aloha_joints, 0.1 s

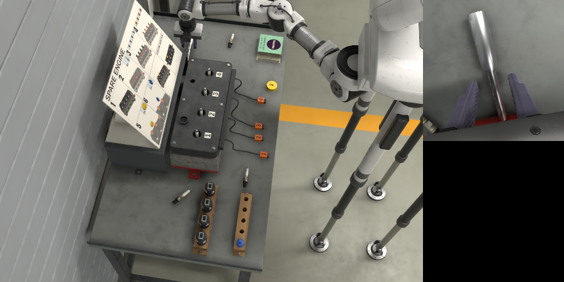R joints 52 89 -105 52 95 -77 88, 841 -323 35, 1 -7 -100, -100 -3 -1, 40. Torso joints 643. Base. Camera 530 1017 1681, 8 -48 -87, -99 -16 0
[0.912, 1.555, -1.831, 0.899, 1.653, -1.349, 1.532, 0.36, 0.643, 0.000, 0.000, 0.000]

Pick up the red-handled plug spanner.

[0.906, 1.534, -1.846, 0.898, 1.622, -1.321, 1.545, 0.36, 0.643, 0.000, 0.000, 0.000]
